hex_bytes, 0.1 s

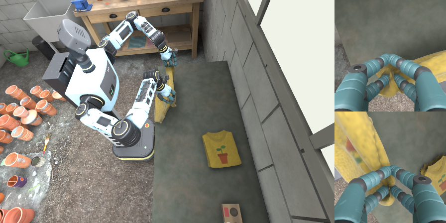R -65 793 540, 34 94 -1, 87 -31 -37, 0, tips 18 -4 131, 19 5 133, -19 7 130, -19 -9 130. L -49 790 828, 34 94 0, -35 13 -93, 0, tips 19 3 130, 19 -5 132, -19 -6 130, -19 12 130. Base. Camera 1805, -10 86 50, 99 11 0

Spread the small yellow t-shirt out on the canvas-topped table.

81B84F86A7D78097FEFFF8008008008008008008008008008008008008497E486D80E824805FFF800800800800800800800800800800800800800800800
